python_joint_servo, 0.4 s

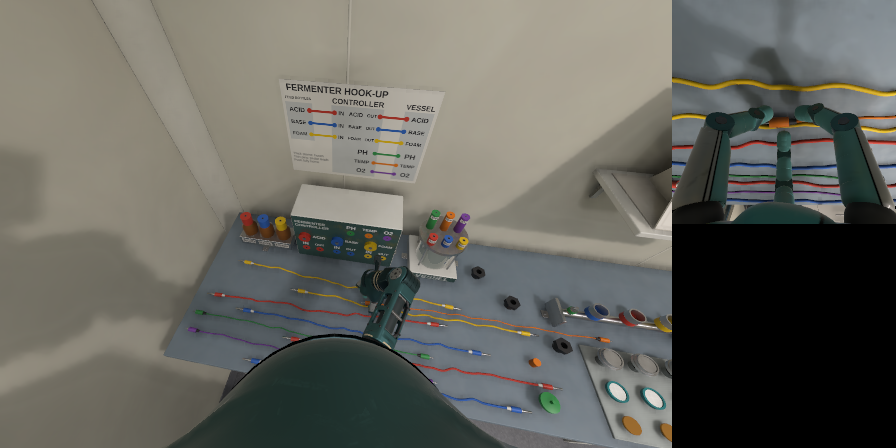R joints 30 11 80 39 -84 98, 435 -125 23, 0 0 -100, -64 -77 0, 31, tips 0 -24 152, 20 12 152, -20 12 152. Torso joints 832. Base. Camera 105 -1 870, 61 -1 -79, -1 -100 0
arm.servo_j([0.524, 0.185, 1.393, 0.689, -1.473, 1.705])
arm.gripper.move(0.031)
arm.move_thumb(0.000, -0.024, 0.152)
arm.move_index(0.020, 0.012, 0.152)
arm.move_middle(-0.020, 0.012, 0.152)
torso.move(0.832)
base.move(0.000, 0.000, 0.000)

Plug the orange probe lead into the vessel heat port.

arm.servo_j([0.524, 0.197, 1.324, 0.693, -1.428, 1.669])
